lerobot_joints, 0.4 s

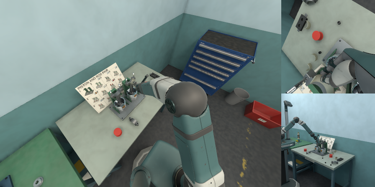R joints -63 38 102 -3 154, 370 606 233, 19 96 -21, 27 -26 -93, 0, tips 16 39 124, 24 50 126, 7 51 126. Torso joints 701. Base. Head 40 55. Camera -5 219 842, 44 37 -82, 64 -77 0
{"j1.pos": -62.7, "j2.pos": 38.1, "j3.pos": 102.2, "j4.pos": -3.4, "j5.pos": 153.5, "grip.pos": 0, "thumb_x.pos": 15.6, "thumb_y.pos": 38.9, "thumb_z.pos": 124.5, "index_x.pos": 23.7, "index_y.pos": 49.5, "index_z.pos": 125.5, "middle_x.pos": 6.7, "middle_y.pos": 50.5, "middle_z.pos": 125.9, "t1.pos": 700.6, "forward.pos": 0.0, "left.pos": 0.0, "turn_left.pos": 0.0, "pan.pos": 40.0, "tilt.pos": 55.1}

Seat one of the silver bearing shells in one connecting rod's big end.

{"j1.pos": -62.8, "j2.pos": 38.6, "j3.pos": 93.8, "j4.pos": 16.0, "j5.pos": 153.9, "grip.pos": 0, "thumb_x.pos": 17.0, "thumb_y.pos": 45.4, "thumb_z.pos": 122.5, "index_x.pos": 23.2, "index_y.pos": 47.0, "index_z.pos": 125.0, "middle_x.pos": 6.3, "middle_y.pos": 47.0, "middle_z.pos": 124.2, "t1.pos": 700.6, "forward.pos": 0.0, "left.pos": 0.0, "turn_left.pos": 0.0, "pan.pos": 40.0, "tilt.pos": 55.1}
